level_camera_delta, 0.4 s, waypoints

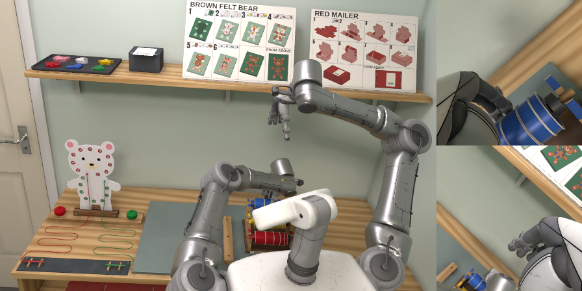R 228 476 1076, 0 100 0, -18 0 98, 104, tips 9 -10 133, 25 112 135, 6 113 135, -11 113 131. L 283 920 1275, -11 98 -15, 3 -15 -99, 47, tips 13 -19 134, 26 -81 135, 7 -83 136, -11 -46 60. Base. Camera 1058, 3 46 89, 100 -7 0

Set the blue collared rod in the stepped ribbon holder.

R500500500500500500500t500500500m500500500 L500510500500500500503t500502500i500498500m500499500r500500500 B500500500
